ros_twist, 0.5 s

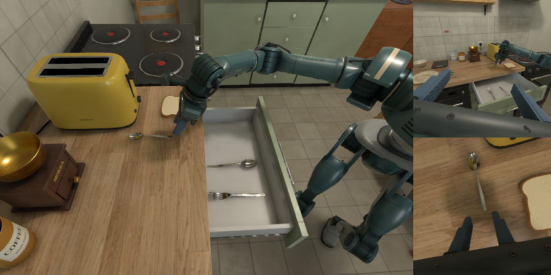R 518 -587 210, 30 -29 -91, -72 -70 -2, 36. L 362 76 447, 44 -89 -9, -88 -41 -25, 110. Camera 791 -237 697, -48 -41 -78, -67 74 2

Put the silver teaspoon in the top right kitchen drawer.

right_twist: {linear: {x: 0.046, y: -0.055, z: -0.019}, angular: {x: 0.02, y: 0.03, z: 0.01}}
right_gripper: {position: 0.039}
left_twist: {linear: {x: 0.000, y: 0.000, z: 0.000}, angular: {x: 0.00, y: 0.00, z: 0.00}}
left_gripper: {position: 0.110}
